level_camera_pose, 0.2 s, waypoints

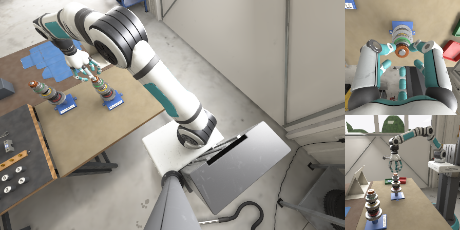R -455 559 479, 0 100 0, 96 0 -27, 60, tips 0 -37 147, 35 -11 147, 23 31 147, -22 31 147, -37 -12 147. Base. Camera 1644, 0 92 38, 100 0 0
R386640370500600500596500473060t500500500i500500500m500500500r500500500l500500500 B500500500

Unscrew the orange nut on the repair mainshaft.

R386644370500600500596500473052t500504499i495502499m497496499r503496499l505502499
